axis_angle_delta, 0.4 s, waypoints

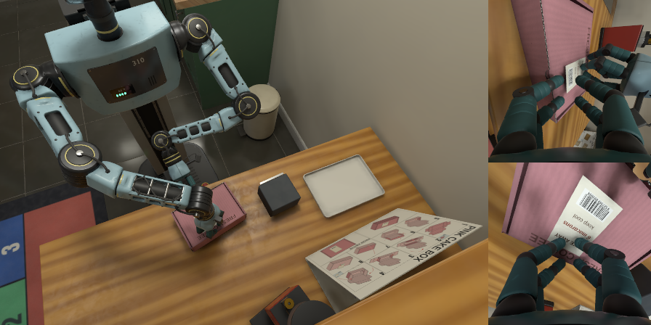R 547 27 869, 7 4 -100, -60 80 0, 12, tips 19 -13 131, 19 15 131, -19 14 131, -19 -14 131. L 429 11 887, 82 4 -57, 57 2 82, 16, tips 19 16 131, 19 -16 131, -19 -16 131, -19 16 131. Base. Camera 804 -8 1795, -40 24 -89, 49 87 2

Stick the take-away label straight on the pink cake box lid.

right position: 0.0 -0.1 -0.5; rotation: 0.61 -0.77 0.18 0.4; gripper: 2.1; thumb: -0.1 -0.7 0.2; index: 0.0 0.3 0.1; middle: 0.0 0.0 0.0; ring: 0.0 0.1 0.0
left position: -1.0 2.0 2.0; rotation: 0.15 0.86 -0.48 2.1; gripper: 1.5; thumb: 0.0 0.0 0.0; index: 0.0 0.0 0.0; middle: 0.0 0.0 0.0; ring: 0.0 0.1 0.0
base: 0.0 0.0 0.0
